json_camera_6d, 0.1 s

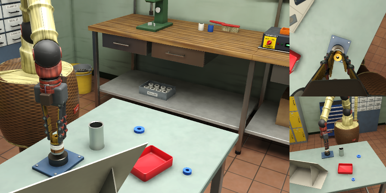R -295 125 1107, -2 91 41, -98 -9 16, 29. Camera 704, 2 -91 -42
{"arm": {"position": [-0.295, 0.125, 1.107], "rotation": [-0.187, 0.402, -0.896, -0.982, -0.094, 0.162], "gripper": 0.029}}

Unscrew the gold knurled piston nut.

{"arm": {"position": [-0.295, 0.125, 1.107], "rotation": [0.308, 0.401, -0.863, -0.951, 0.105, -0.291], "gripper": 0.019}}
